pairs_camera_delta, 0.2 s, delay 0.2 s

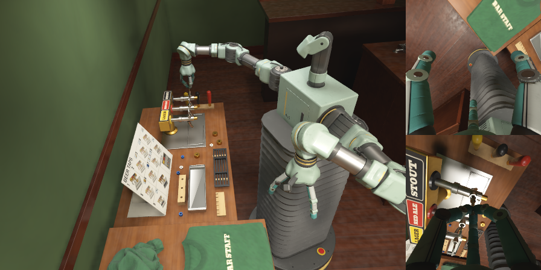R -86 -309 1812, 7 76 64, 99 5 -16, 3, tips 0 -11 146, 7 4 146, -8 4 146. L 299 185 909, 8 76 65, -97 -7 21, 142, tips 0 82 147, 71 -41 147, -71 -41 147. Base. Camera 1204, -8 -76 -65

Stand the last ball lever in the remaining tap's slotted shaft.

R: position x=+1 y=+9 z=+8 grip=-3 thumb thumb_x=+0 thumb_y=+7 thumb_z=-4 index index_x=-9 index_y=-5 index_z=-6 middle middle_x=+9 middle_y=-5 middle_z=-6 | L: position x=+0 y=+0 z=+0 rotation rx=+0.1 ry=+0.0 rz=+0.0 | base forward=+0 left=+0 turn_left=+0.0
